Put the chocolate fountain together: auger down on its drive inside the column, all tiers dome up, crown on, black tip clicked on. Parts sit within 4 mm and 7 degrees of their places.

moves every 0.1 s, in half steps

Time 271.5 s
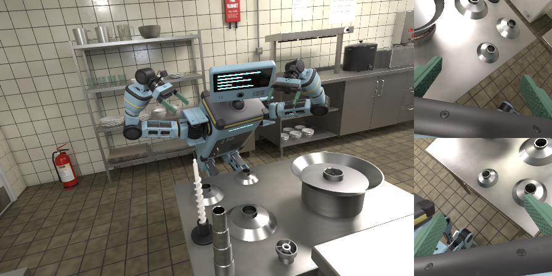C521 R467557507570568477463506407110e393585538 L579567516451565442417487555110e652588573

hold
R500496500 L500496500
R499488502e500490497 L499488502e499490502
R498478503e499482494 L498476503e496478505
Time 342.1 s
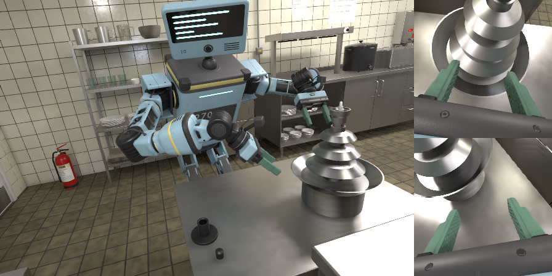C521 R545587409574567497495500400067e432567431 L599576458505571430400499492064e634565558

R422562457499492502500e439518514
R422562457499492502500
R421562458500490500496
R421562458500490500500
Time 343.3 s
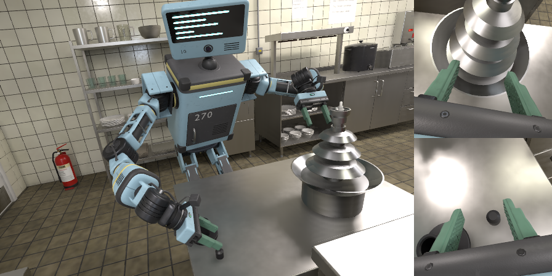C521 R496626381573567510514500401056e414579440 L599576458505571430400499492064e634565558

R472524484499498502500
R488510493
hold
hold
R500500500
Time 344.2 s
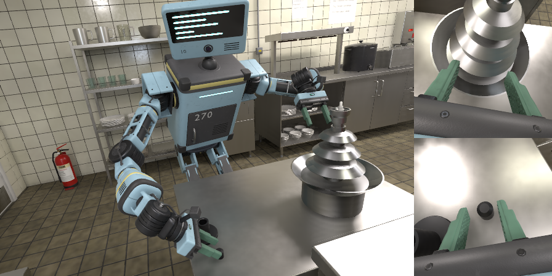C521 R496634379573568511515500401040e420582439 L599576458506571430400499492064e634565558

R520536500
hold
hold
hold
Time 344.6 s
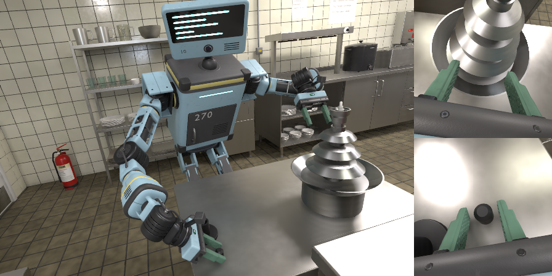C521 R498638379573568511515500401040e423584439 L599576458505571430400499492064e634565558

R500500500500500500460
hold
hold
hold
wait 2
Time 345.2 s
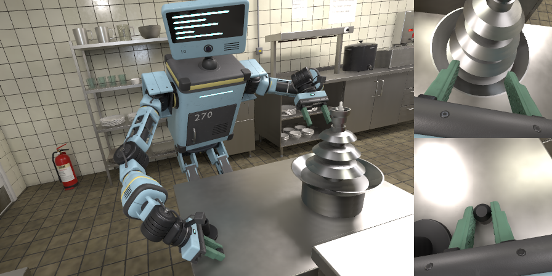C521 R498638379573568511515500401023e423584439 L599576458505571430400499492064e634565558

R501478498500502500500
R504454501500504500500
R516430505500506500500
R534418515500506500500
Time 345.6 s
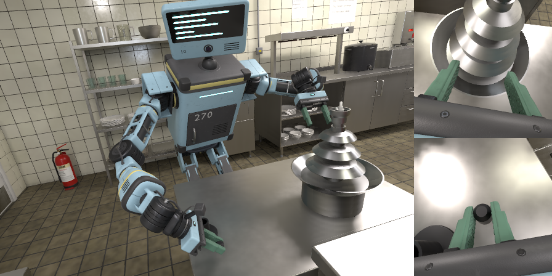C521 R500630379573568509513500401023e419581439 L599576458505571430400499492064e634565558

R553414523500506500500
R567422531501506498500
R575428534501506498500
R576428535500506500500
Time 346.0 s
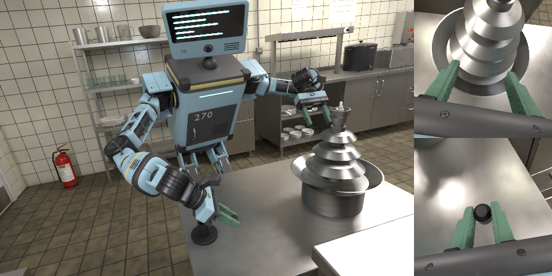C521 R513613386573568506508500400023e418576437 L599576458505571430400499492064e634565558

R576426535498506499500
R575426534498508499500
R575426534500508500500e532464481
R576426535500506500500
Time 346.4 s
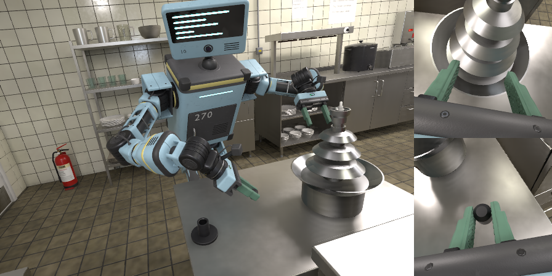C521 R529597393574567502503500400023e424570433 L599576458506571430400500492064e634565558

R575426534500506500500
R574428535500506500500
R574426535500508500500
R574426535500508500500
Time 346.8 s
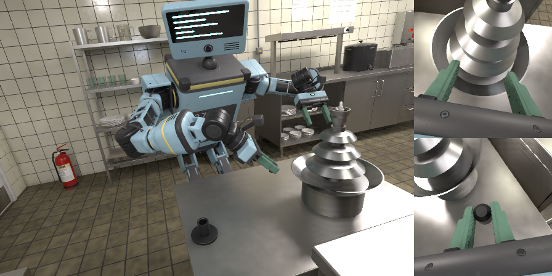C521 R543583400574568499499500400023e434562430 L599576458506571430400499492064e634565558

R575426534500506500500
R575426534500506500500
R575426534498508499500
R574428535498508499500
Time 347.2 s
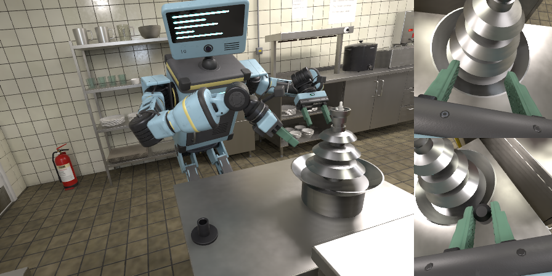C521 R560566409573568494493500400023e449553429 L599576458506571430400500492064e634565558

R575428537501506498500
R575426534500506500500
R575428534500508500500
R575430537498508499500
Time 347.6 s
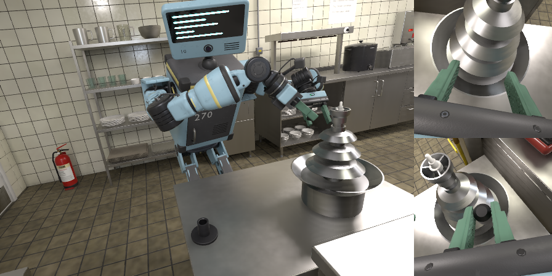C521 R576550417573568491488500401023e465542433 L599576458506571430400500492064e634565558

R581438539498508499500
R586448542498508499500
R590468543500508500500
R587488541500506500500
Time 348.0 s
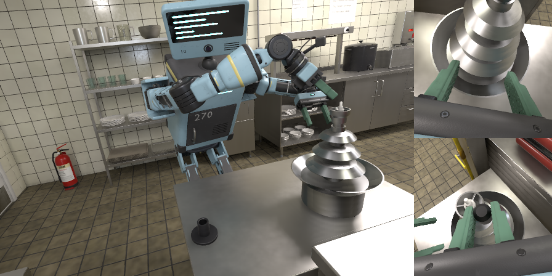C521 R594539426572568487482500402023e484531443 L599576458506571430400500492064e634565558

R563510530
R534524515498502499500
R510522503
hold
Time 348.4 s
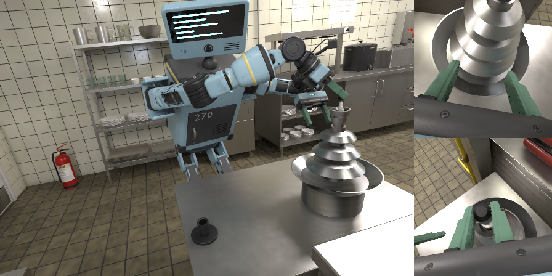C521 R603543430572568485480500402023e492531448 L599576458505571430400499492064e634565558

hold
hold
R499508502
R499516502
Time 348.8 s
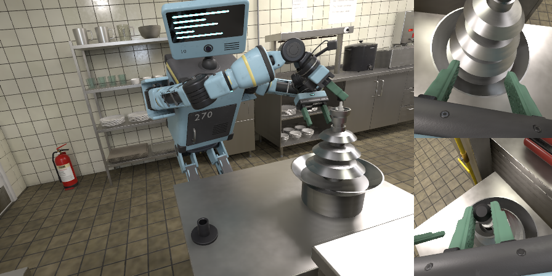C521 R603544430572567485481500402023e491532448 L599576459505571430400499492064e634565559

R497522500
R498522499
R500518500
R502516501
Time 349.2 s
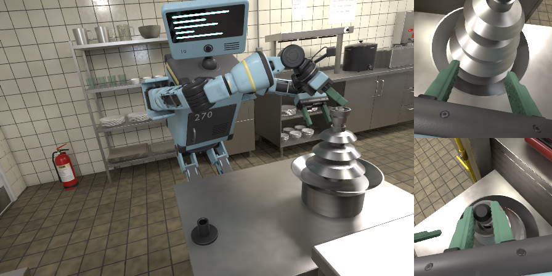C521 R603548430572567485480500402023e490534447 L599576458505571430400499492064e634565559

R500516500
R498518499
R501520498
R501518498
hold
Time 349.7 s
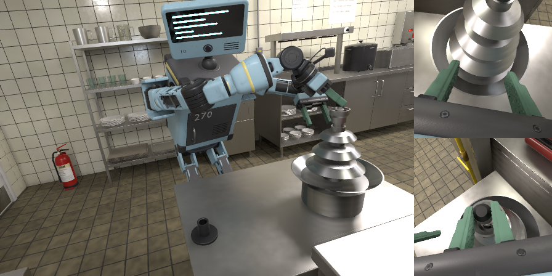C521 R603548431573566485481500402023e490535446 L599576459506571430400500492064e634565559

hold
R501510498
R501502498
R500494500
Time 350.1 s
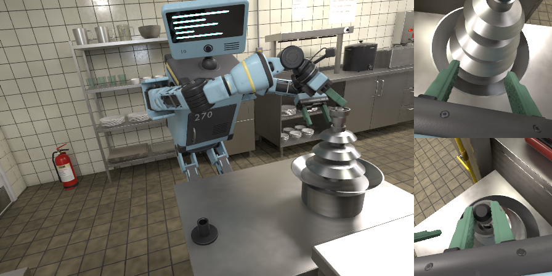C521 R603548430573567485480500402023e490535446 L599576458505571430400499492064e634565559

R499486502
hold
R499494502
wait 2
R499506502500500500500
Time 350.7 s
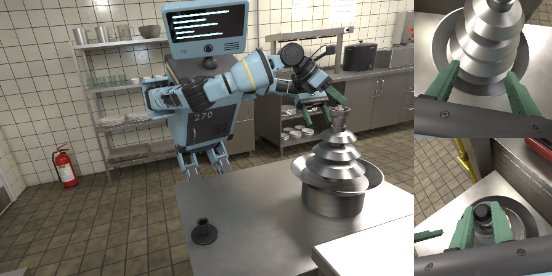C521 R603546431572567485480500402023e490534447 L599576458505571430400499492064e634565558

R499514502500500497523
R500514500
hold
hold
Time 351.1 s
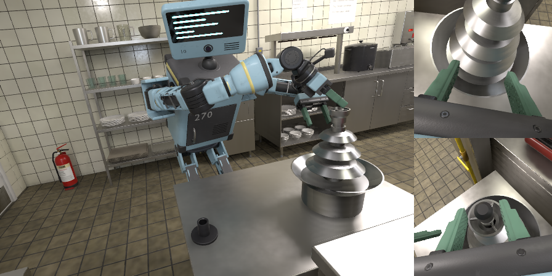C521 R603548431573566485480500402046e489535446 L599576458505571430400499492064e634565558

R497500500
R483496502
R465494506
R443492512
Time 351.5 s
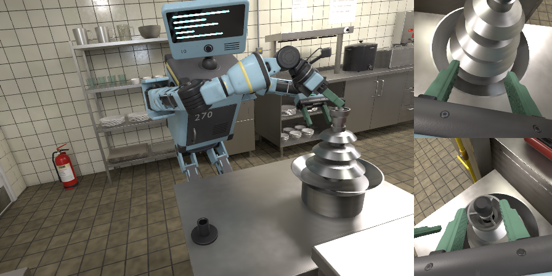C521 R599548431573566485480500402046e486536443 L599576458505571430400499492064e634565559

R425490516
R412492517
R408496519
R410500520e418504469
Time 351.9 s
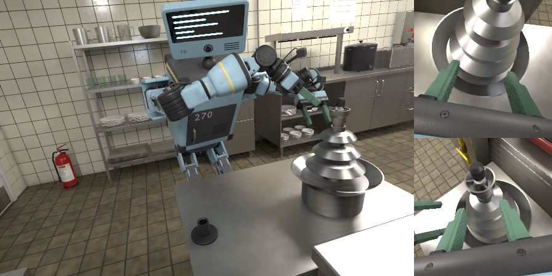C521 R581546435573566485480499402046e469537434 L599576458505571430400499492064e634565559

R416500519e424500475 Le502494501
R434500515
R454500511
R478502506
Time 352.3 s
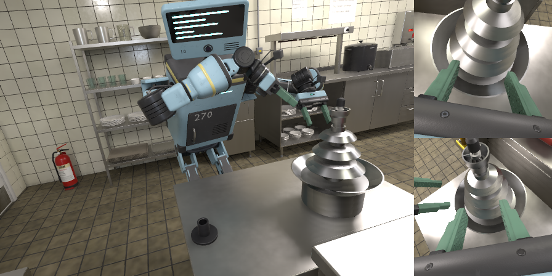C521 R567546438573566485480500402046e456537430 L599576459506571430400500492064e634564559

hold
R500500500
hold
hold
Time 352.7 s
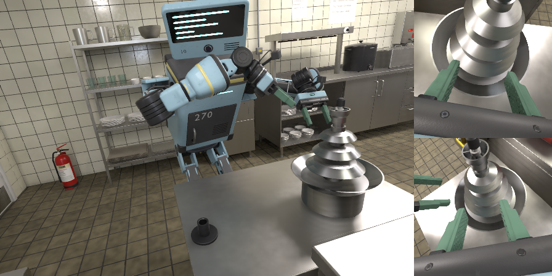C521 R566546438573567485481500402046e456537430 L599576459505571430400499492064e634564559

hold
hold
hold
hold
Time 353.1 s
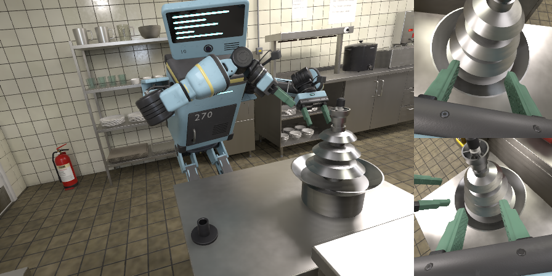C521 R566546438573567485481500402046e456537430 L599576458505571430400499492064e634564559

done
